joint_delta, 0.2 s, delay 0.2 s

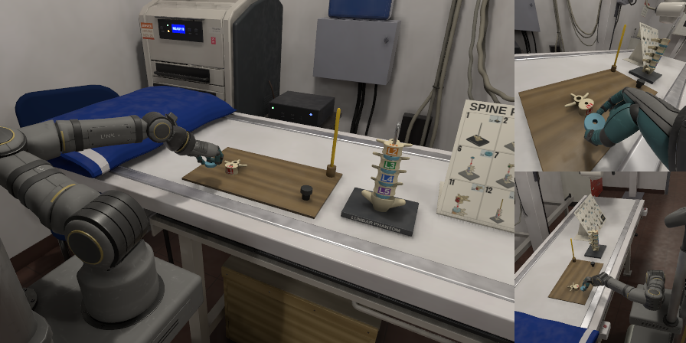R joints -100 72 -95 126 71 36 50, 494 97 66, 50 25 -83, 43 -90 -1, 19, tips 13 17 104, 13 61 105, 6 37 56. Torso joints 405. Base. Camera -239 -436 515, 78 41 -47, 47 -88 1

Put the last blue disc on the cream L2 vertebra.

R612403433496473498382484t500505499i500496499m500500499 B500500500
